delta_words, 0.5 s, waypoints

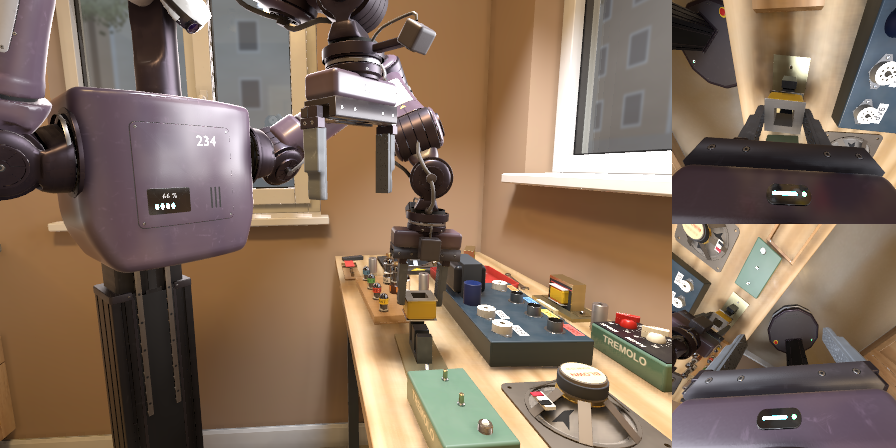R 21 22 436, 0 100 0, -68 0 -74, 110. L 142 227 615, -7 100 1, 100 7 -2, 53. Base. Camera 338, 0 15 99, 100 2 0

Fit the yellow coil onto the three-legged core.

R away 2 L right 2 down 11 tipaway 0 close 3 B500500500
